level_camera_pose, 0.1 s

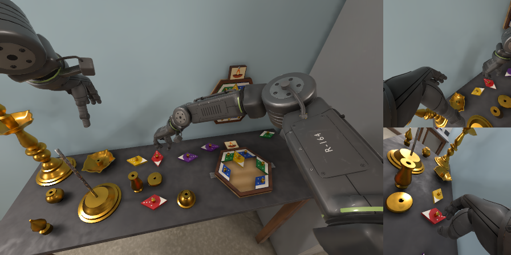R -114 475 431, 1 100 -1, -97 1 25, 22, tips 13 22 105, 20 57 106, 5 56 105, -9 33 56, -18 33 50. L -243 211 312, -1 100 0, 23 0 -97, 81, tips 13 10 103, 18 -89 104, 3 -90 105, -11 -90 102, -24 -88 86. Base. Camera 553, 0 65 76, 100 0 0
R472619358501600499403501525022t500500500i500500500m500500500r500500500l500500500 L439553328499600500523500403081t500500500i500500500m500500500r500500500l500500500 B500500500

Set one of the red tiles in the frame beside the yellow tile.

R462621358500600500404500528022
